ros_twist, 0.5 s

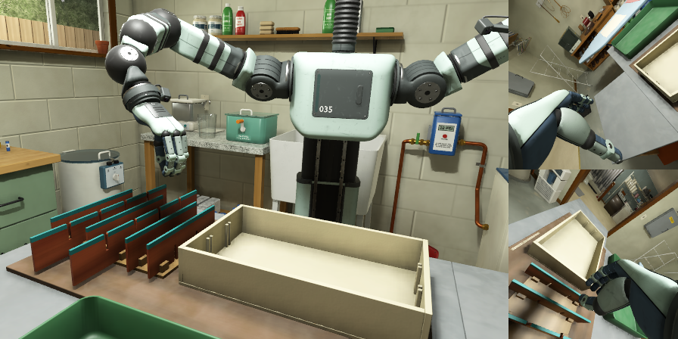R 509 -322 173, 0 0 -100, 48 88 1, 17, tips 13 25 104, 18 54 105, 3 55 105, -10 56 102. L 468 281 313, 0 0 -100, -100 0 0, 81, tips 13 10 103, 18 -89 104, 3 -89 105, -11 -90 102. Base. Camera 1095 -84 334, -96 -14 -25, -15 99 3

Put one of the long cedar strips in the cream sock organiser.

right_twist: {linear: {x: -0.017, y: -0.092, z: -0.093}, angular: {x: 0.00, y: 0.01, z: 0.61}}
right_gripper: {position: 0.020}
right_thumb: {thumb_x: -0.001, thumb_y: -0.009, thumb_z: 0.005}
right_index: {index_x: 0.000, index_y: 0.006, index_z: 0.003}
right_middle: {middle_x: 0.000, middle_y: 0.004, middle_z: 0.001}
right_ring: {ring_x: 0.000, ring_y: 0.000, ring_z: 0.000}
left_twist: {linear: {x: 0.000, y: 0.000, z: 0.000}, angular: {x: 0.00, y: 0.00, z: 0.00}}
left_gripper: {position: 0.081}
left_thumb: {thumb_x: 0.000, thumb_y: 0.000, thumb_z: 0.000}
left_index: {index_x: 0.000, index_y: 0.000, index_z: 0.000}
left_middle: {middle_x: 0.000, middle_y: 0.000, middle_z: 0.000}
left_ring: {ring_x: 0.000, ring_y: 0.000, ring_z: 0.000}
cmd_vel: {linear: {x: 0.000, y: 0.000}, angular: {z: 0.000}}
